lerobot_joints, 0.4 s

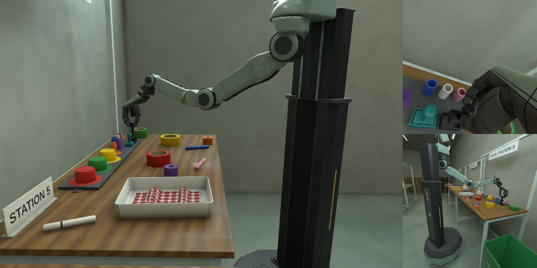R joints 62 52 57 6 -72 -8, 491 -686 958, 1 1 -100, 59 -81 0, 18, tips 19 37 148, 31 75 149, 8 74 149, -14 51 67. Torso joints 619. Base. Camera 962 826 1246, -50 -84 -22, -86 51 1
{"j1.pos": 62.0, "j2.pos": 52.0, "j3.pos": 56.7, "j4.pos": 5.9, "j5.pos": -72.1, "j6.pos": -8.0, "grip.pos": 16, "thumb_x.pos": 19.3, "thumb_y.pos": 37.5, "thumb_z.pos": 147.9, "index_x.pos": 31.3, "index_y.pos": 75.2, "index_z.pos": 149.5, "middle_x.pos": 7.8, "middle_y.pos": 74.5, "middle_z.pos": 149.2, "ring_x.pos": -13.6, "ring_y.pos": 51.3, "ring_z.pos": 67.0, "t1.pos": 619.1, "forward.pos": 0.0, "left.pos": 0.0, "turn_left.pos": 0.0}

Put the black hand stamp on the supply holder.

{"j1.pos": 61.9, "j2.pos": 50.8, "j3.pos": 55.2, "j4.pos": 5.6, "j5.pos": -68.5, "j6.pos": -7.8, "grip.pos": 3, "thumb_x.pos": 20.7, "thumb_y.pos": 53.0, "thumb_z.pos": 143.3, "index_x.pos": 29.8, "index_y.pos": 66.8, "index_z.pos": 146.9, "middle_x.pos": 7.6, "middle_y.pos": 67.0, "middle_z.pos": 146.3, "ring_x.pos": -13.6, "ring_y.pos": 51.3, "ring_z.pos": 66.9, "t1.pos": 619.1, "forward.pos": 0.0, "left.pos": 0.0, "turn_left.pos": 0.0}
